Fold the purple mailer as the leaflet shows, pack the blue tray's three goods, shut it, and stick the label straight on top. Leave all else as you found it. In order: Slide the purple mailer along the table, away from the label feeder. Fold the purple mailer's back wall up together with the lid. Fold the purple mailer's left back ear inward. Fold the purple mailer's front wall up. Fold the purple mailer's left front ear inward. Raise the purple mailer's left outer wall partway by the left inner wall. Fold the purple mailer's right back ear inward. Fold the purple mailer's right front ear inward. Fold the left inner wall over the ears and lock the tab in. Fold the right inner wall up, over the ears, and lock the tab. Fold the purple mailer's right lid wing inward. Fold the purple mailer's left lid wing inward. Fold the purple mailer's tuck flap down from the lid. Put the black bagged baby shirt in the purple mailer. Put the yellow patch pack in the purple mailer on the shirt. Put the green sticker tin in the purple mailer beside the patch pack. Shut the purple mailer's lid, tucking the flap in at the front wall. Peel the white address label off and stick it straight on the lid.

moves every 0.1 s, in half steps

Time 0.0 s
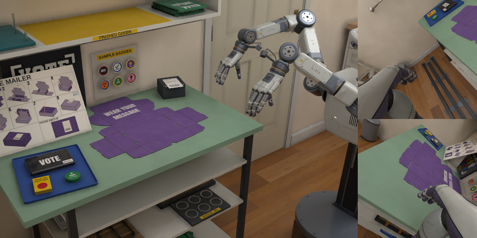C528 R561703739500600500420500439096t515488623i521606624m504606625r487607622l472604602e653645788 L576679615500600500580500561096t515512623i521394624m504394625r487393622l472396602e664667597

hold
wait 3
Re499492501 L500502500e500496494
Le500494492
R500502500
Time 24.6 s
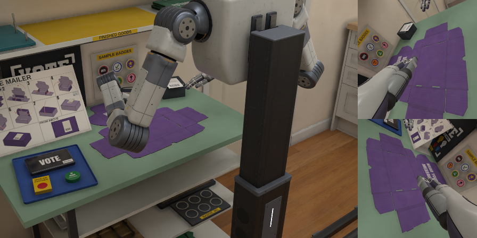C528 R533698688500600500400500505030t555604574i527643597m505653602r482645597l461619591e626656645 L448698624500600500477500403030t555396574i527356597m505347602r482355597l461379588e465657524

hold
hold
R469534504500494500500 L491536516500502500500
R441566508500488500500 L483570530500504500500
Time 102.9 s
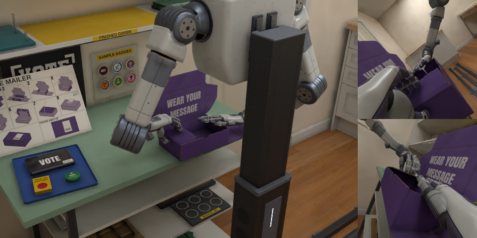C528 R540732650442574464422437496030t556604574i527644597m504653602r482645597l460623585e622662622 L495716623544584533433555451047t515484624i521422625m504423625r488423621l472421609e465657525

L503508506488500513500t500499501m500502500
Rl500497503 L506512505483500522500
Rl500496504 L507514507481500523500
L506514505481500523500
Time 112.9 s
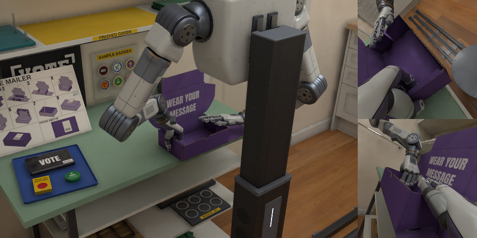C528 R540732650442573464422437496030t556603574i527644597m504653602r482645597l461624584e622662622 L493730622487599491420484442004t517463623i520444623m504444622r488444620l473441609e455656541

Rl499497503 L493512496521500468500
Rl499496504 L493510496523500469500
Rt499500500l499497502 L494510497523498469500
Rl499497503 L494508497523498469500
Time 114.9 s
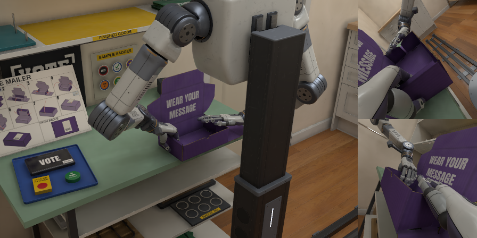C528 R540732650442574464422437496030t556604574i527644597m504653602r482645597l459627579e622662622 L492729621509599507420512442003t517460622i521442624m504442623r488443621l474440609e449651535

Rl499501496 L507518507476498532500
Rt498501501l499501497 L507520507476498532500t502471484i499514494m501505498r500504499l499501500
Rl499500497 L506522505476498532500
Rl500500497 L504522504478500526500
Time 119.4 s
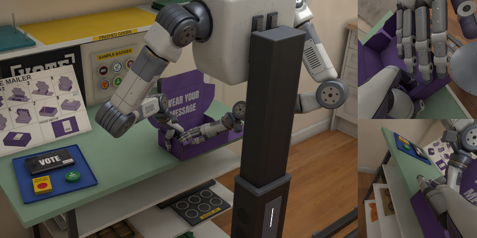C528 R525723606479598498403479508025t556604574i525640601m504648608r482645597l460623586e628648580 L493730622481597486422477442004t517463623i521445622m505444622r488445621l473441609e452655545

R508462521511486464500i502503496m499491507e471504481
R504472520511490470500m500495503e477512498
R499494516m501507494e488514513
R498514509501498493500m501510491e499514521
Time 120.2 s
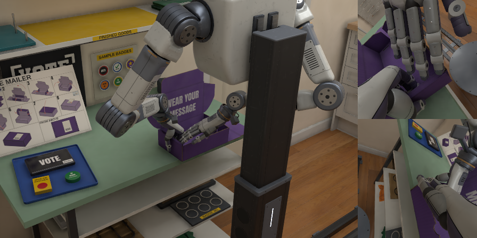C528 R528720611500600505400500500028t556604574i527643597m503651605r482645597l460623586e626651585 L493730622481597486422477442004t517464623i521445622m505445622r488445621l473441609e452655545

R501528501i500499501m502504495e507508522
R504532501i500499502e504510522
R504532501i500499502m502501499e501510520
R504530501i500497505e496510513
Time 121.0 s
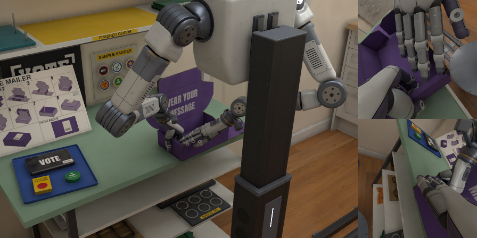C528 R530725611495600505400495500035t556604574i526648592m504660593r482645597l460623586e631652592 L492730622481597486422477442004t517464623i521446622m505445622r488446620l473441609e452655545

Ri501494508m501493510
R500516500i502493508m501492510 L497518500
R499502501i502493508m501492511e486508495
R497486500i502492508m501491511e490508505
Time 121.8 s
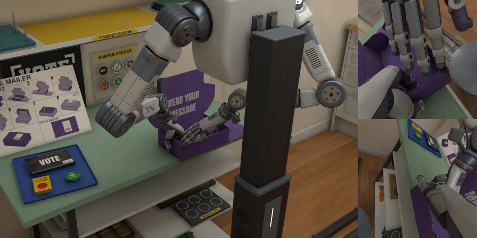C528 R529717610500600505400500500023t556604574i528637604m506647609r482645597l460623586e631652592 L493730622481597486422476442004t517464623i521445622m505445622r488446621l473441609e452655545

R495468485487494502500i499504496m499506493
R485490486476488508500i499507493
R481504488468484511500
R483508489465482511500i500501498
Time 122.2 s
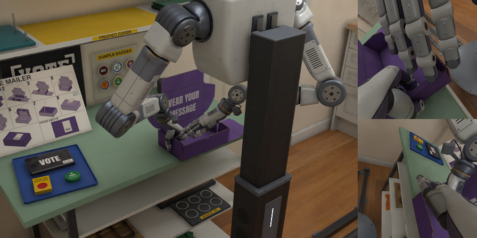C528 R528713606497600495400497494029t556604574i527642599m505653602r482645597l460623586e632654600 L493730622481597486422476442004t517464623i521445622m505445622r488446621l473441609e452655545

R483508489465484511500i500499500
R483506489465484511500i500499500
R483506489465484511500i500503496
R483508492465484511500e482512573
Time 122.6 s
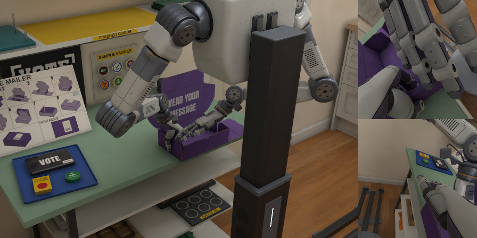C528 R524714602491594468403485483027t556604574i526638603m505653602r482645597l460623586e631658618 L493730622481597486422476442004t517464623i521445622m505445622r488446621l473441609e452655545

R483508492465484511500e477512552
R481506491465484511500e471514541
R483506492465484511500e468514535
R483506492465484511500
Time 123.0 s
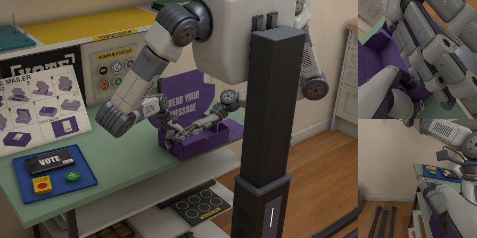C528 R521715599489583446407473477028t556604574i526640601m505653602r482645597l460623586e625660627 L493730622481597486422476442004t517464623i521445622m505445622r488446621l473441609e452655545

R481508494465484511500
R479512494468486511500
R474520498476490508500
R472526498
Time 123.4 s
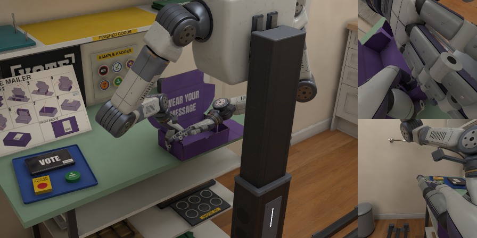C528 R517717597490569428411461475028t556604574i526640601m505653602r482645597l460623586e615664629 L493730622481597486422476442004t517464623i521445622m505445622r488446621l473441609e452655545

R479526499
R492524500
R499522501
R500522503
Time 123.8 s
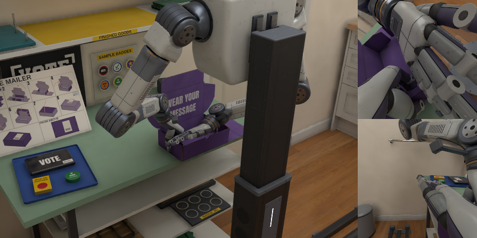C528 R514721597490568428412460475028t556604574i526640601m505653602r482645597l460623585e611666629 L493730622481597486422476442004t517464623i521445622m505445622r488446621l473441609e452655545

R500522503l500498502
R500526503l498498502
R501524501l497498501
R501520501495500493500l496499501
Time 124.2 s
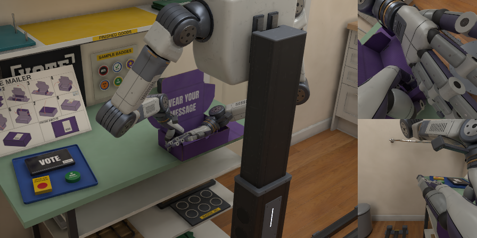C528 R514723597487569429413458474028t556604574i526640601m505653602r482645597l465625583e610666628 L493730622480597486422476442004t517464623i521445622m505445622r488446621l473441609e452655545

Rl496497502
Rl495498502
Rl495497503
R500514503l494497503 Lt502473488i499508497m499502500l500501500
R500516503l491497503 Lt501479492i499505499m499500501r500501500
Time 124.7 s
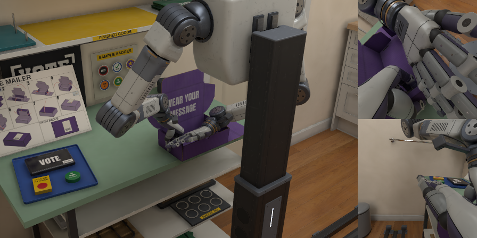C528 R514724597487570430413457474028t556604574i526640601m505653602r482645597l465625582e610666627 L493730622480597486422476442004t517464623i521445622m505445622r488446621l473441609e452655545

R500520503 Lt500482494i500503500m500499501
R500522503l492497503 Lt500485495i500502500m500499501r500500501
R500524503l492495505 L497514500t500487496
Rl491495506 Lt500489496i500503499
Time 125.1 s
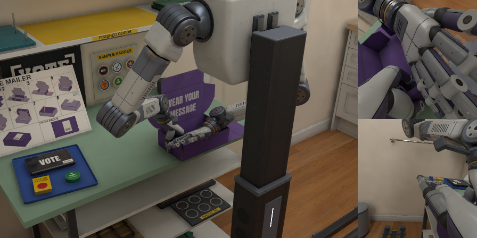C528 R514725597485570430414456474028t556604574i526640601m505653602r482645597l463626581e610666627 L493731622480597486422476442006t517464623i521444623m504443623r488444622l473442609e452655545

Rl491494506 Lt500490497i500502500r500500499
Rl490493507 Lm500499500
R503522503l491490510 Lt500491497
Rl490492508 Lr500501500
Rl491491508 Li500501500
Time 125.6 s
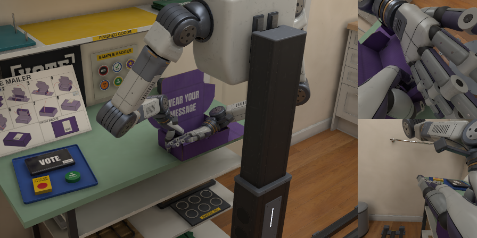C528 R513724597485571431414456473028t556604574i526640601m505653602r482645597l461624583e610666627 L493731622480597486422476442007t516464623i521444624m504442624r487444621l473442609e452655545

Rl492491508 Lt501492498
Rl492493506
Rl492493506
Rl492493505 Lt501491498i500502500
L497502503
Rl493493505
Lt501490497i500503499m500501501
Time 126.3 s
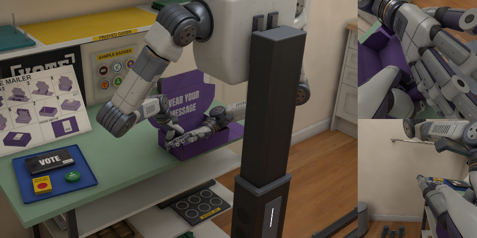C528 R513724597485571431415456473028t556604574i526641601m505653602r482645597l460621587e610666627 L493731622480597486422476442007t517464624i521443624m504442624r487444621l473442609e452655545

Rl493495504 Li499504499
Ri500499500 L497502503
Ri500503496 Lr500502499
Rl493495505 Lt501490497
Ri501505494l494495505
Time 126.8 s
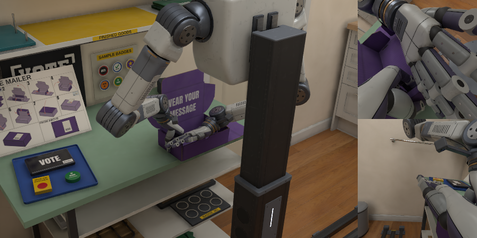C528 R513724597485571431415456473028t556604574i526640601m505653602r482645597l459623585e610666627 L492731622480597486422476443007t516464624i520443624m504442625r487445621l473442609e452655545

hold
Rl494495505 Lt501492498r500501500
Ri500499500l494494505 Lt500497499i500501500
Lt500501500i500499500m500499500r500499500l500499500
Lt500503500i500497500m500497500r500497500l500497500
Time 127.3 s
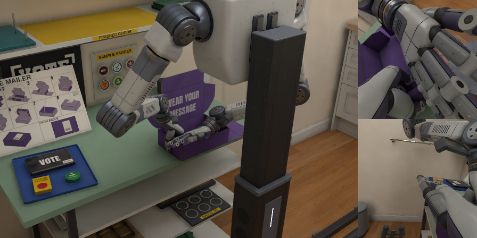C528 R513724597485571431415456473027t556604574i526638603m505653602r482645597l459623585e610666627 L492731622480597486422476442008t516465624i520443625m504442625r487444622l473442609e452655545

Ri500505494 Lt500504500i500495500m500494500r500495500l500494500
Rl494494505 Lt500504500i500495500r500495500
hold
Rl495494505 Li500496501
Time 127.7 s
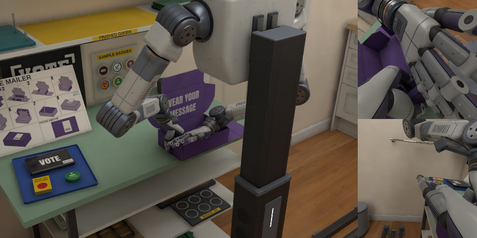C528 R513724597485571431414456473028t556604574i526640601m505653602r482645597l460622585e610666627 L492731622480597486422476442015t516469624i520440624m504438624r487439621l473436609e452655545

Rl495494505 Li500496501m500498501
R504512501i500499500l495495505 Li500496501
R504498501i501503496 Li500495501m500498501
R504488501 L499502499503498494500
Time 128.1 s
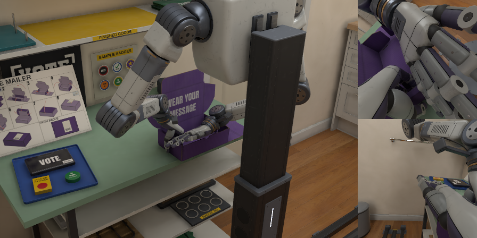C528 R514723597487570430413458474028t556604574i526639602m505653602r482645597l458620588e611666627 L492731622481597486422476442017t516470624i520439624m504437624r487438621l473436609e452655545

R504482501l496497503 L500500497505494491500
R503484500l497497502 L500494497508492488500i500496502m500498501
Ri500499500l499500500 L500490497509494490500
Ri500503496l504503498 L500492497507496493500i500501500r500497500l500497500
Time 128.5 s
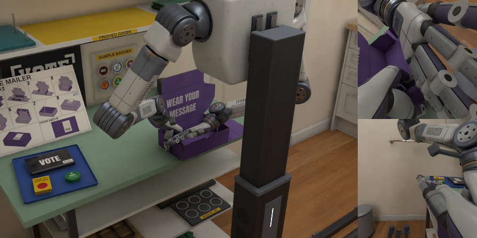C528 R514720597490568428412460475027t556604574i526639602m505653602r482645597l454618590e612665629 L493729622488599491423485438021t516470624i520434626m504435625r487438621l473436609e451654541

Rl505505495
Rl505503497 L500500500t499501500i501501500r500497500
Rl503500499
Rl501503497
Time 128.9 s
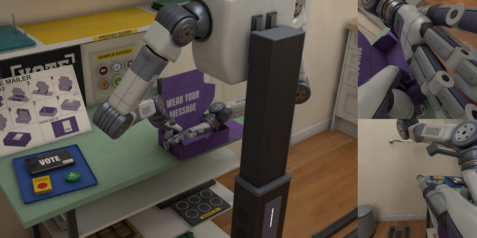C528 R514720597490568427412460475028t556604574i526641600m505653602r482645597l461620589e612665629 L493729622489599491423486438020t516471624i521436626m504435625r487435621l473433609e451653540

Ri500499500
Ri500503496
Rl500500499
Rl500500499
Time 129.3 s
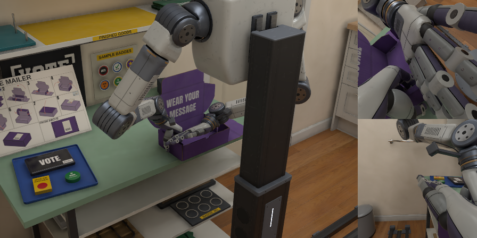C528 R514720597490568427412460475028t556604574i526641601m505653602r482645597l461622586e612665629 L493729622489599491423486438021t515471624i521436626m504435625r487435621l473433609e451653540

hold
Ri500499500
Ri501502497
Ri501503496
hold
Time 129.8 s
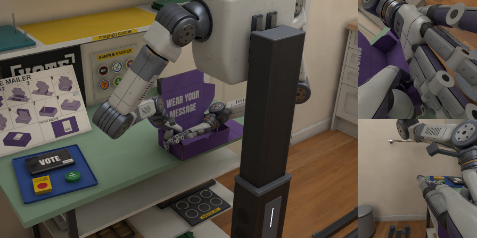C528 R514720597490568427412460475028t556604574i527640601m505653602r482645597l460623585e612665629 L493729622489599491423486438021t515471624i521436626m504435625r487435621l473433609e451653540

hold
R500512500
R500522500
R500524500
R500520500l499499501
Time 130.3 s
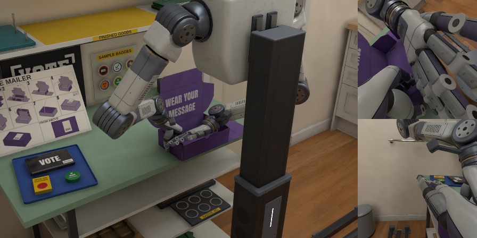C528 R514723597489568428412459475028t556604574i527640601m505653602r482645597l462624584e610666628 L493729622489599491423486438021t515471624i521436626m504435626r487435621l473433609e451653540

R501524501
R503526500l497499502
R503530500l496499501 Li500500499
R504532498l496498503
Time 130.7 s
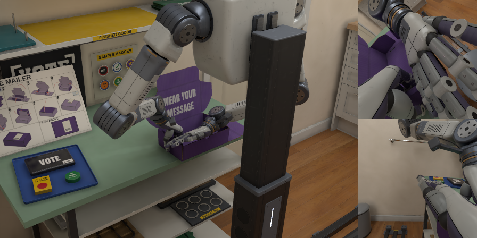C528 R513724597487570429413457474028t556604574i527640601m505653602r482645597l464627580e609666627 L493729622489599491423486438021t515471624i521435626m504435626r487435621l473433609e451653540

Rl493495506
Rl491495506
R506526497l490494508
Rl490493509
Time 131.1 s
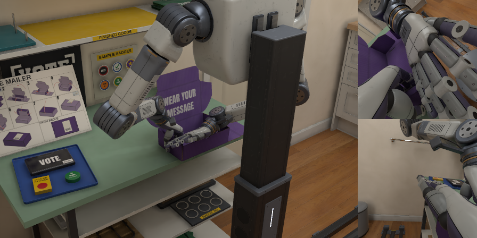C528 R513725598485571431414456474028t556604574i527641601m505653602r482645597l464628578e610666627 L493729622489599491423486438021t515471624i521435625m504435626r487435621l473433609e451653540

Rl490492509
R507526498l493489513
Ri500499500l492487514
Ri500503496l492488512
